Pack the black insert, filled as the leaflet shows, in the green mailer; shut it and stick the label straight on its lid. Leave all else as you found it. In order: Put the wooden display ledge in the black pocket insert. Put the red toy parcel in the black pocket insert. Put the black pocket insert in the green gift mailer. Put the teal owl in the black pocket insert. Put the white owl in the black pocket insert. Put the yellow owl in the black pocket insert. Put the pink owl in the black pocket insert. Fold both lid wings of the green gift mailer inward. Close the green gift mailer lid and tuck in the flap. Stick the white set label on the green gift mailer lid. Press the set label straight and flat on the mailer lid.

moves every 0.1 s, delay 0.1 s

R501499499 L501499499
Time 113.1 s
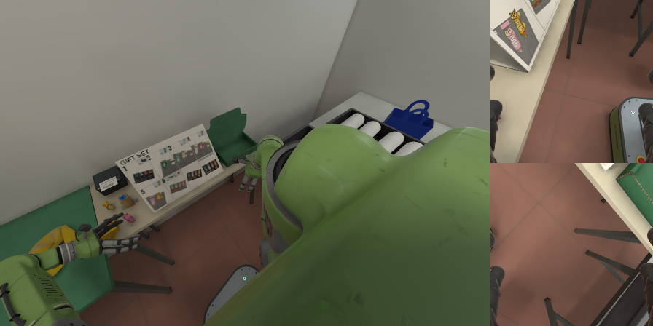C551 R498650356472591531509470595126t518426647i518574647m482574647r482426647e521637273 L381670300555557561577492437126t518574647i518426647m482426647r482574647e412616226 E451551

R494496506500503501500 L498494505500498501500
R482491516501509503500 L494486515500494501500
R471485527501514506500 L491478525499490502500
R463481534501518507500 L489473531499488502500
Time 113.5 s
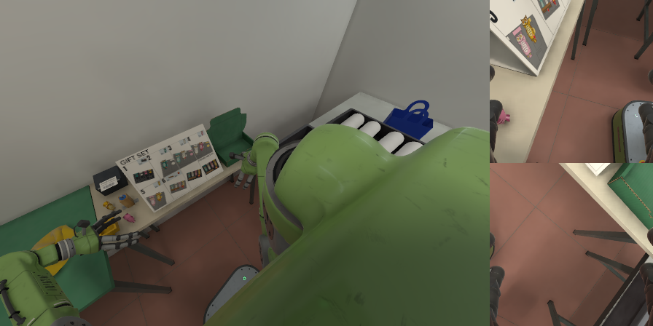C551 R491647362472589535521470593126t518426647i518574647m482574647r482426647e520637280 L378665306550558564582492443126t518574647i518426647m482426647r482574647e413615227 E451551

R460479538501520508500 L487471534499487502500
R458479539502521508500e482493539 L487470535499486502500
R458478539502521509500e478492539 L487469534499485502500
R458477538502521509500e475489538 L487469533499486502500
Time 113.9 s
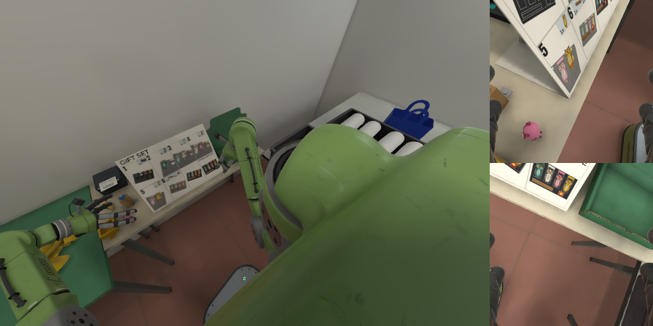C551 R474638378474586543550474582126t518426647i518574647m482574647r482426647e513632295 L372653320535561571592493461126t518574647i518426647m482426647r482574647e413610231 E451551

R458477538502520509500e473486536 L486468534500486502500
R457478538502520509500e470483534 L487469534500485502500
R457478538502520510500e469481533 L487470534499485502500
R458477538502520510500e468479532 L487469534499486502500
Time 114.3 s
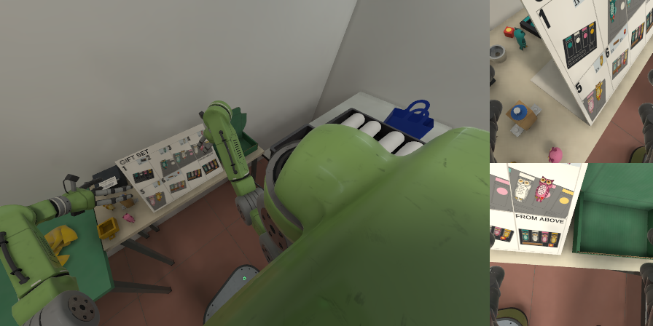C551 R456629394478583551575481564126t518426647i518574647m482574647r482426647e501625310 L366640335519563576598495480126t518574647i518426647m482426647r482574647e413605238 E451551

R458477538502520509500 L487470534499486502500
R458477538502521509500 L487470534500485502500
R458478538503520509500 L487470534500485503500
R458477538503520510500 L487470534499486503500
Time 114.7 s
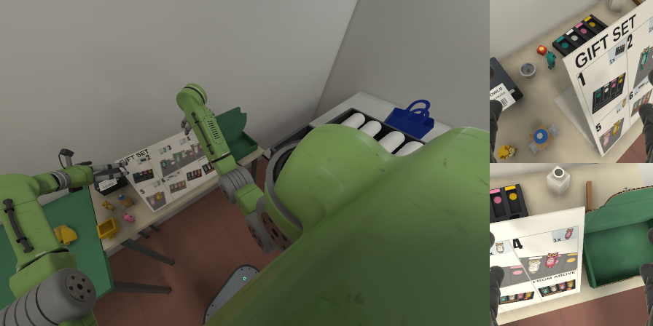C551 R439620411484580558592490539126t518426647i518574647m482574647r482426647e487612322 L359627350502564577600497500126t518574647i518426647m482426647r482574647e412597246 E451551

R461479534503518509500 L488471531499487502500
R467481529503516508500 L490476526499488502500
R478487519503510505500 L494484516500492502500
R491492507502504503500 L498492506
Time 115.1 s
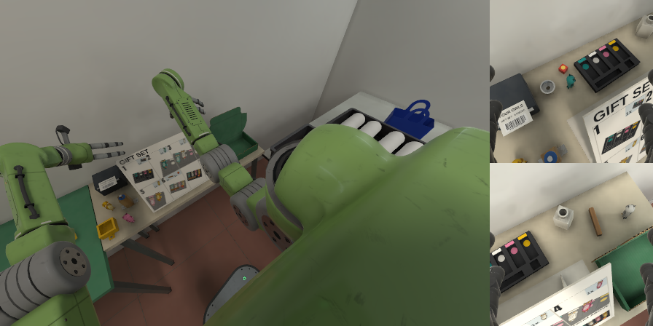C551 R425613423489577563598499518126t518426647i518574647m482574647r482426647e476598329 L355618361489564576599500515126t518574647i518426647m482426647r482574647e412587254 E451551

R500497499501501501500
R502498497
hold
hold
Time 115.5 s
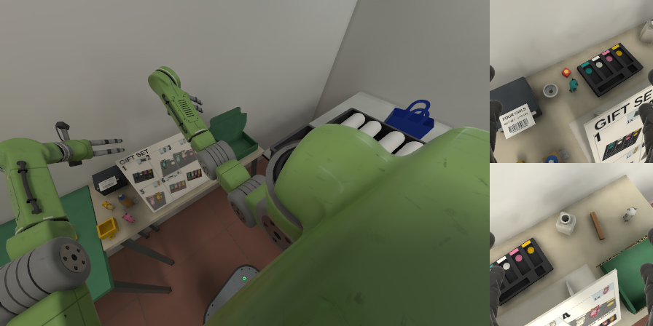C551 R425612423489577563599500517126t518426647i518574647m482574647r482426647e476598330 L354617362488564576599500516126t518574647i518426647m482426647r482574647e411587255 E451551

hold
L500500497500499500500
hold
L502499497500500500500
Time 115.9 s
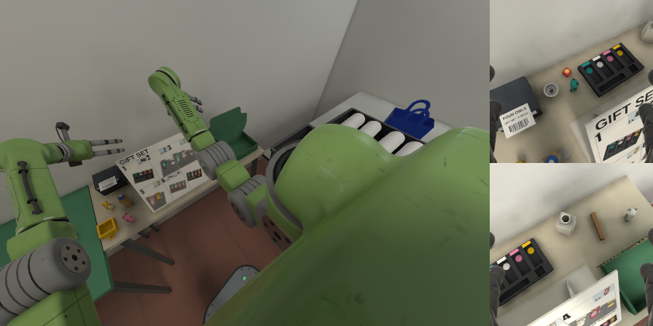C551 R425613423489577563599500517126t518426647i518574647m482574647r482426647e476598330 L354618361487564576599500517126t518574647i518426647m482426647r482574647e412588254 E451551

hold
hold
E503500
R500499499 E521503
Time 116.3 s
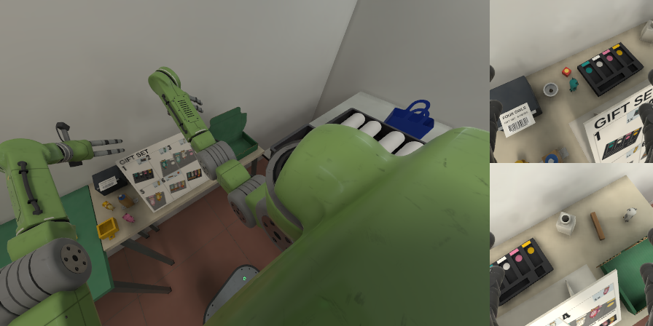C551 R425613424489577563599500516126t518426647i518574647m482574647r482426647e476598330 L355617362487564576599500516126t518574647i518426647m482426647r482574647e412587255 E451551

E551509
L500499498 E586515
E613519
E626521
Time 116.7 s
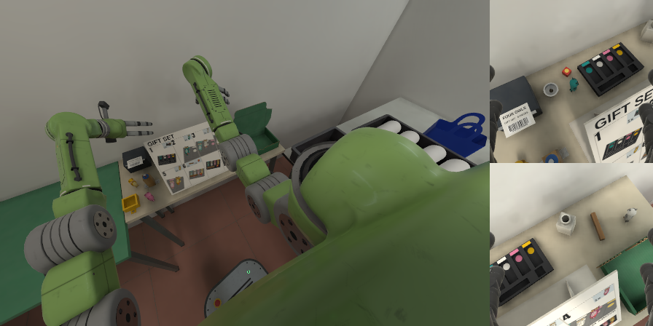C554 R482612437508577564599500488126t518426647i518574647m482574647r482426647e505597333 L397617397509564576599500488126t518574647i518426647m482426647r482574647e422586278 E467553

E620520
E597516
E561510
hold
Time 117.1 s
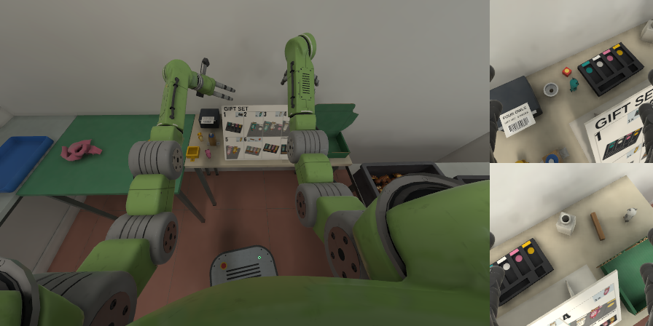C558 R571610425534577554585500447126t518426647i518574647m482574647r482426647e547596321 L477615425541564565585500447126t518574647i518426647m482426647r482574647e449585307 E493558

hold
hold
hold
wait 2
R500501495500499500500t500503500i500497500m500497500r500503500 L495501494499498500500t500497500i500503500m500503500r500497500
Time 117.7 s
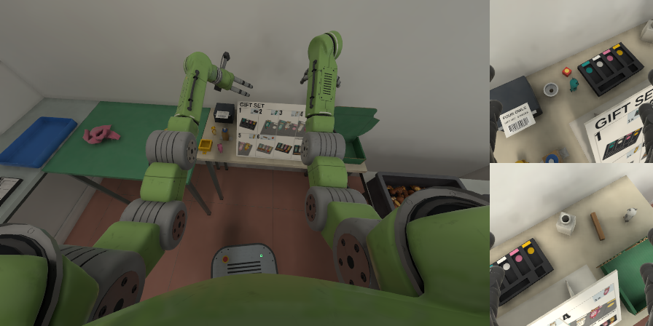C558 R578610422536577553583500444126t518426647i518574647m482574647r482426647e551596319 L485615426543564563582500443126t518574647i518426647m482426647r482574647e452585309 E495558

R500503491499497500500t500508500i500492500m500492500r500508500 L490502489498497501500t500492500i500509500m500509500r500491500
R500504487498495500500t500512500i500488500m500488500r500512500 L486503485497496501500t500488500i500512500m500512500r500488500
R500504485498494501500t500511500i500489500m500489500r500511500 L484503483497495500500t500489500i500511500m500511500r500489500
R501506483498494501500t500508500i500489500m500489500r500511500 L482505481497494501500t500492500i500511500m500511500r500489500
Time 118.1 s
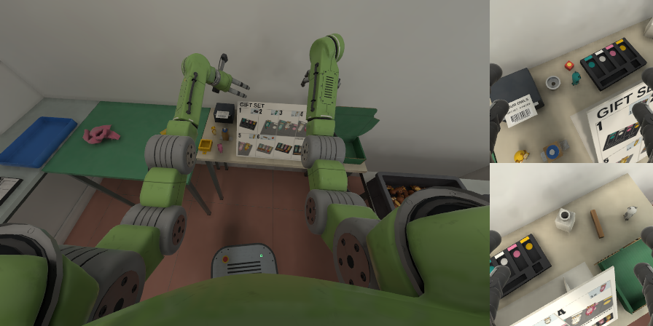C558 R579612418534578553585499448111t518436647i518564647m482564647r482436647e552599316 L481617422540567563585499447112t518564647i518436647m482436647r482564647e451588304 E495558

R501507482498494501500t500506500i500489500m500489500r500511500 L480506480496493501500t500494500i500511500m500511500r500489500
R501508481497493500500t500505500i500489500m500489500r500511500 L480506480495493501500t500495500i500511500m500511500r500489500
R500508482497492500500t500505500i500489500m500489500r500511500 L480506480495493501500t500495500i500511500m500511500r500489500
R500507482497493501500t500507500i500489500m500489500r500511500 L479506480496493501500t500493500i500511500m500511500r500489500
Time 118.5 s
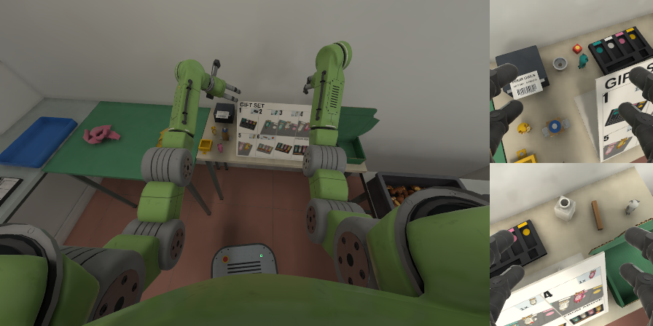C558 R579615412528580554590498456090t518444647i518551647m482551647r482449647e554605311 L473619414533570563590497456090t518556647i518449647m482449647r482551647e449591298 E495558

R501507482497493501500t500508500i500489500m500489500r500511500 L479506479496493501500t500492500i500511500m500511500r500489500
R501508481497493501500t500509500i500489500m500489500r500511500 L479506479495493501500t500491500i500511500m500511500r500489500
R501508481497493500500t500509500i500488500m500488500r500512500 L479506479495493501500t500491500i500512500m500512500r500488500
R501508482497493500500t500509500i500488500m500488500r500512500 L479506480495493501500t500491500i500512500m500512500r500488500
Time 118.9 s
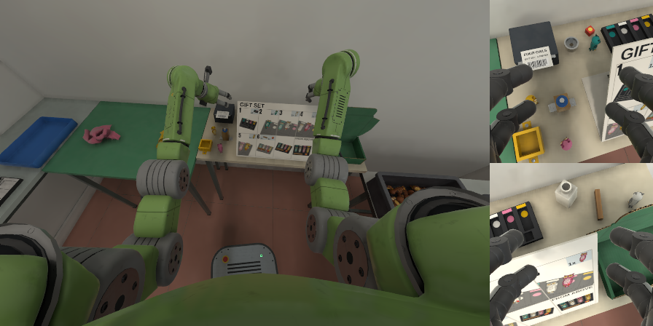C558 R579619404521582553594498466068t518454647i518538647m482538647r482462647e555609305 L464622406526575562594496466068t518546647i518462647m482462647r482538647e447594291 E495558

R501507482497492501500t500508500i500487500m500487500r500513500 L479506480495493501500t500492500i500505500m500505500r500495500
R500507482498492501500t500511500i500494500m500494500r500506500 L480506480496492501500t500489500i500506500m500506500r500494500
R500508482498493501500t500512500i500494500m500494500r500506500 L480507479496492501500t500488500
R501508482497493501500t500513500 L479507479495493501500t500492498i500515496m500515496r500485496
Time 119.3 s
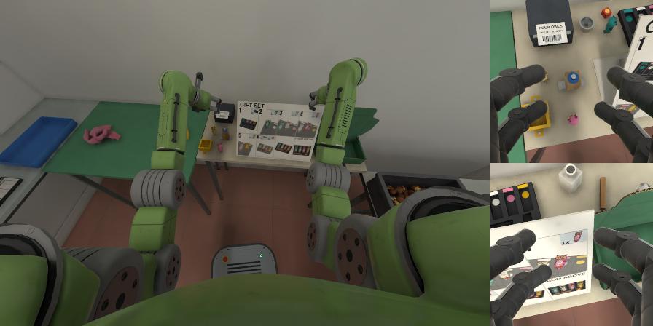C558 R580622397515584553597497477044t518466647i518526647m482526647r482474647e557612300 L455625398518578559597495477047t518534647i518471647m482471647r482529647e446596284 E495558

R501507481497492500500t500504499i500491498m500491498r500509498 L479506480495493500500t500498500i500501500m500501500r500499500
R501507482497492500500t500514495i500477491m500477491r500523491 L479506480496493501500t500495499i500504499m500504499r500496499
R501508482497493501500t500504499i500495499m500495499r500505499 L479506480496492501500t500499501i500494502m500494502r500506502
R501507482497493501500t500501501i500507502m500507502r500493502 L479506480495492501500i500496501m500496501r500504501
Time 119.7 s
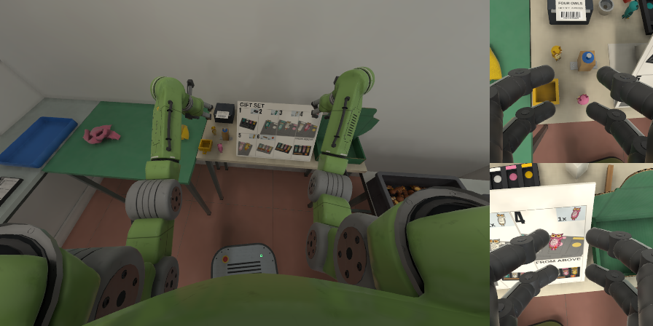C558 R580626390509586551599497488016t518479645i518512643m482511643r482488643e558615295 L447628390511582556599495487034t518527646i518477646m482477646r482523646e444597279 E495558

R501508481497493501500 L480506480495493501500
R500507482498492501500r500492502 L480506480496493501500
R501508482498492501500 L479506479496492501500
R501508482497493500500i500501500m500501500 L479506479496492501500
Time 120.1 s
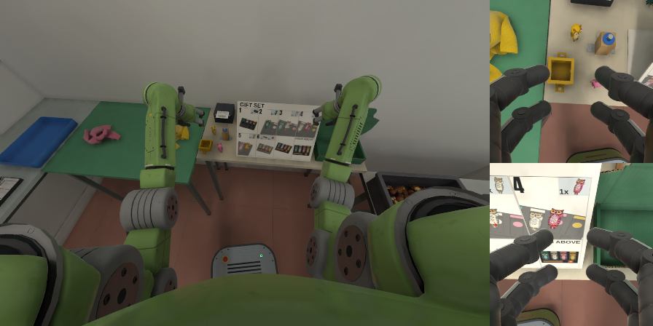C558 R581629383503587549600498499029t518477647i518523647m482523647r482478647e559617290 L438631382505585552600496498038t518527647i518473647m482473647r482527647e443599274 E495558

R501508482497493500500 L479506480495493501500
R501508482497493501500 L480507481495493501500
R501507483498493501500 L480507481496493502500
R501507484498493501500 L481506481496493502500
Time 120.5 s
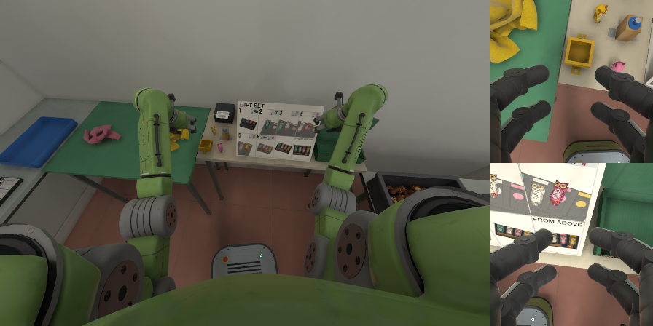C558 R581633376497589545600498509030t518477647i518523647m482523647r482478647e560619286 L430634373498588547600497509038t518527647i518473647m482473647r482527647e442602271 E495558

R500506485498493501500 L483505483496494501500
R500504487498495501500 L486504486497495501500
R500504490498496501500 L488503489498496501500
R500502494 L493502493498497501500
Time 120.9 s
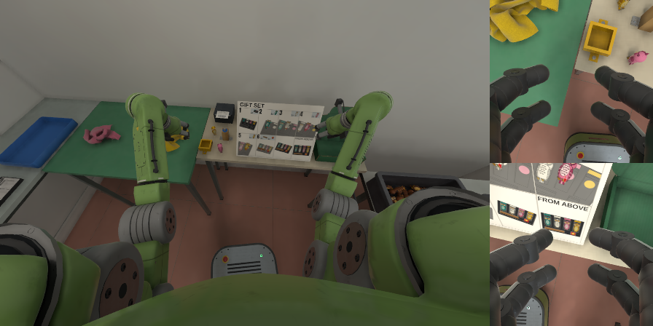C558 R581636370493590543599500517030t518477647i518523647m482523647r482478647e560619283 L423636367493590543599499517038t518527647i518473647m482473647r482527647e441604268 E495558

hold
hold
R500499499
hold
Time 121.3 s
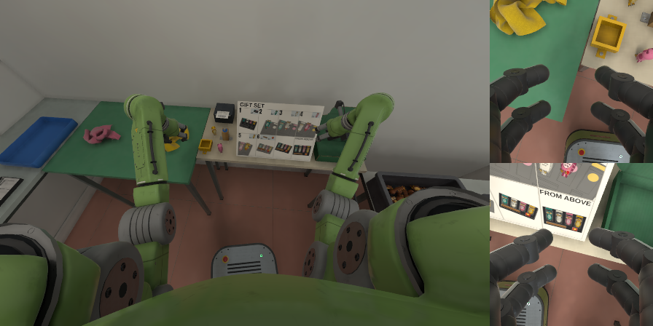C558 R581636370492591542598500519030t518477647i518523647m482523647r482478647e560619283 L422636366492591541598500519038t518527647i518473647m482473647r482527647e441604268 E495558

hold
R500499498 L500498498
R500499497 L501498498
hold
L500499499
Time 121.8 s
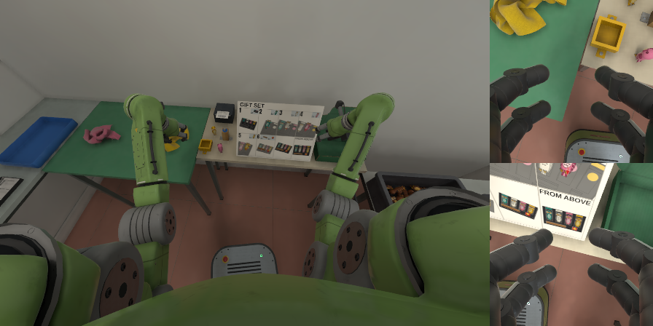C558 R582636369492591542598500519030t518477647i518523647m482523647r482478647e560619282 L422636366492591541598500519038t518527647i518473647m482473647r482527647e441604268 E495558

hold
hold
R499496499 L500497499
R499490499e500491501 L500491499e500494502
R499482499e500483501 L500482499e499486502
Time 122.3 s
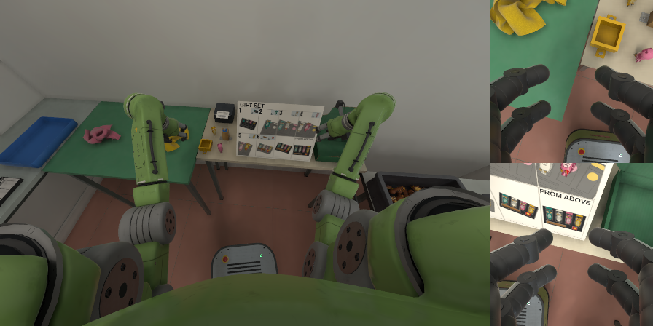C558 R581635369492591542598500519030t518477647i518523647m482523647r482478647e560619283 L422635366492591541598500519038t518527647i518473647m482473647r482527647e441604269 E495558

R500475499e501478502 L499475499e499479502
R500475498e501478502 L499476498e499478501
R500477498e500479501 L499478498e500479501
R499480499e500479501 L500480499e500480501
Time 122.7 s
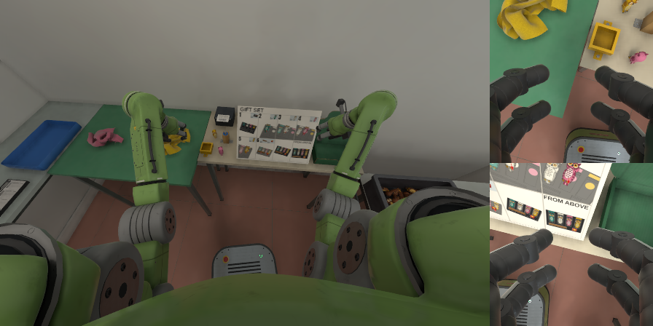C558 R582634369492591542598500519030t518477647i518523647m482523647r482478647e560618283 L422634366492591541598500519038t518527647i518473647m482473647r482527647e441604269 E495558

R499480499e500479501 L500479499e500480501
R499481499e500481500 L500482499e500481500
R500487499e500485500 L499487499e500484499
hold
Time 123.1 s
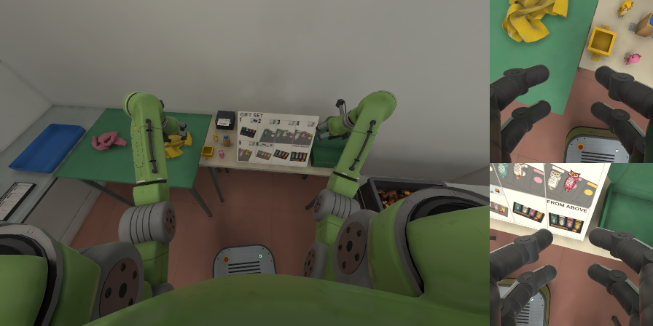C558 R581635369492591542598500519030t518477647i518523647m482523647r482478647e560618283 L422635366492591541598500519038t518527647i518473647m482473647r482527647e441604269 E495558

L500499498
hold
hold
hold
B501500500
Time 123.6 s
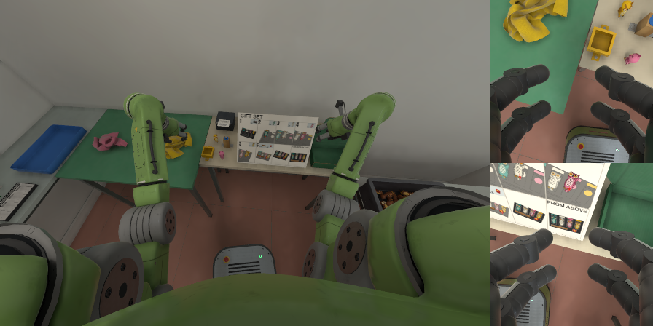C558 R582636369492591542598500519030t518477647i518523647m482523647r482478647e560619283 L422635366492591541598500519038t518527647i518473647m482473647r482527647e441604268 E495558

B506498498
B514496496
L500500501 B522493493
B530491491
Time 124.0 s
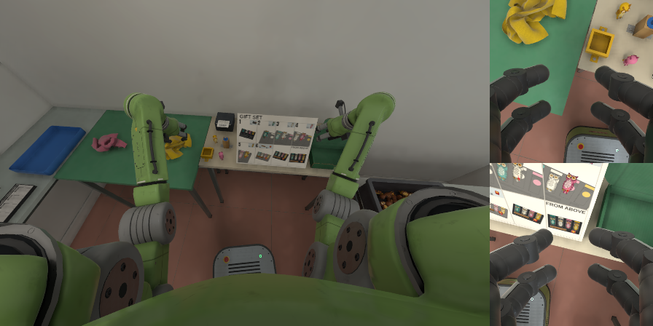C558 R582635370492590542598500519030t518477647i518523647m482523647r482478647e561619286 L422635367492591542598500519038t518527647i518473647m482473647r482527647e442604273 E495558

R501502504 B537488488
L501501503500500500500 B543486487
B547485485
B551484484
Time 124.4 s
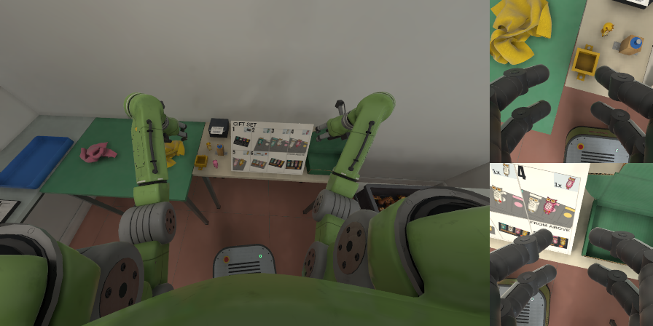C558 R582635370492591542598500519030t518477647i518523647m482523647r482478647e561619285 L422635366492591541598500519038t518527647i518473647m482473647r482527647e442604272 E495558

B554483483
B555482483
B556482482
B556482482
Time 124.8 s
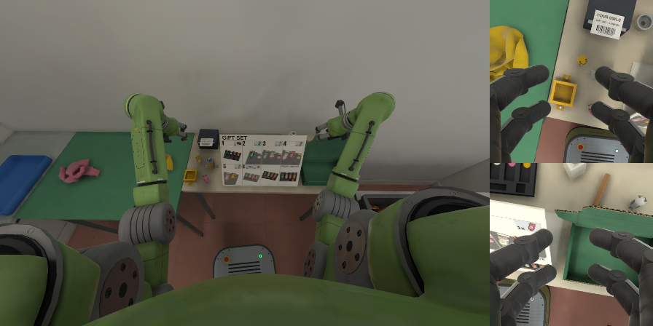C558 R582635369492591542598500519030t518477647i518523647m482523647r482478647e561619285 L422635366492591541598500519038t518527647i518473647m482473647r482527647e442604272 E495558

B554482483
B551483484
B547485485
B542487487
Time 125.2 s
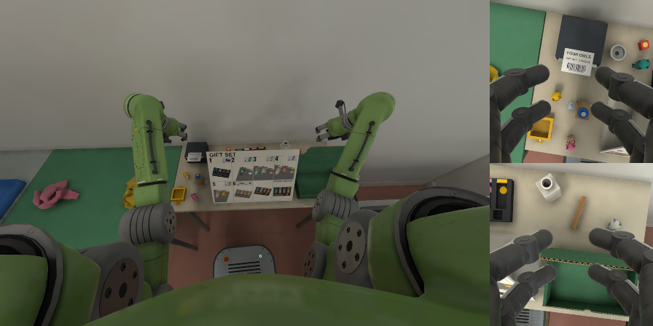C558 R581636369492591542598500519030t518477647i518523647m482523647r482478647e561619284 L422635366492591541598500519038t518527647i518473647m482473647r482527647e442604270 E495558

B536489489
B530491491
B523493493
B514495495
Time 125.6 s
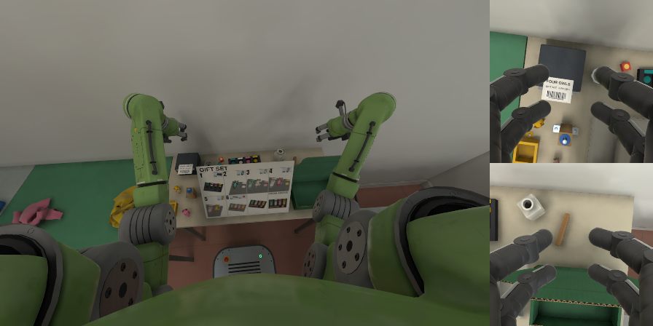C558 R581636368492591542598500519030t518477647i518523647m482523647r482478647e560619282 L422635365492591541598500519038t518527647i518473647m482473647r482527647e441604268 E495558

B506498498
hold
hold
hold
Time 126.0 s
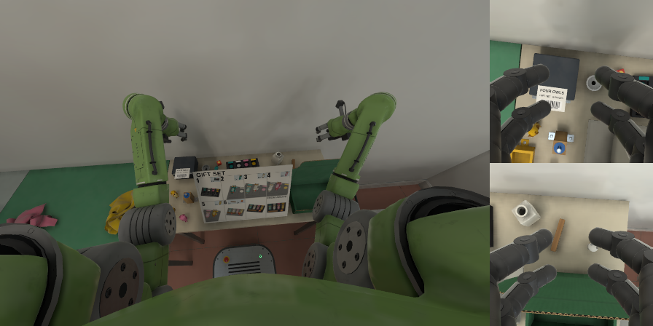C558 R581635368492591542598500519030t518477647i518523647m482523647r482478647e560619282 L422635365492591541598500519038t518527647i518473647m482473647r482527647e441604267 E495558

hold
hold
hold
hold
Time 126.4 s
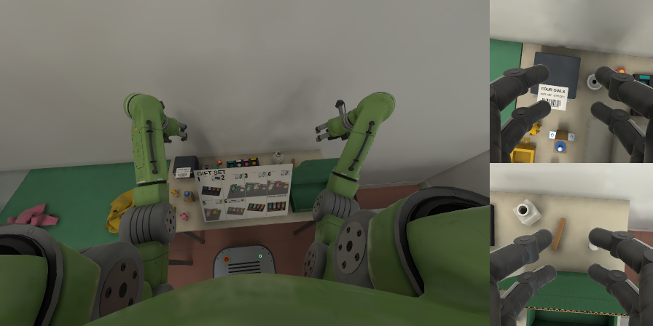C558 R582635369492591542598500519030t518477647i518523647m482523647r482478647e560619283 L422635366492591541598500519038t518527647i518473647m482473647r482527647e441604269 E495558

hold
hold
hold
R496514502497502501500
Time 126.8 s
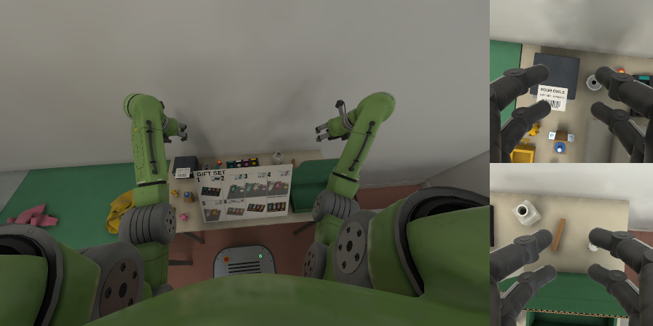C558 R582635369492591542598500519030t518477647i518523647m482523647r482478647e560619283 L422635366492591541598500519038t518527647i518473647m482473647r482527647e441604268 E495558

R494531506494504501500
R491546508491506502500
R490553509490507502500
R489556509489507502500
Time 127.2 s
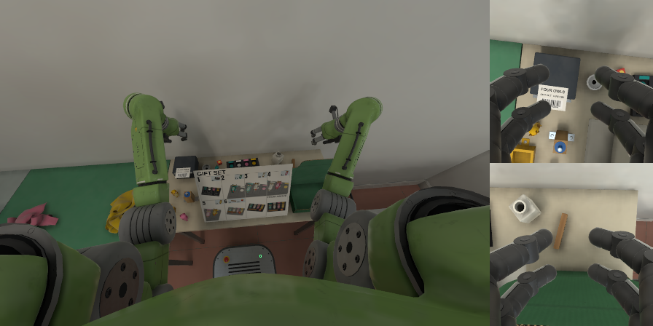C558 R579649372492594533599504512030t518477647i518523647m482523647r482478647e559622285 L422635366492591541598500519038t518527647i518473647m482473647r482527647e441604269 E495558

R489557508489508502500
R489556508489508502500
R488557509490508502500e499507520 Le500500500
R489557509490508502500
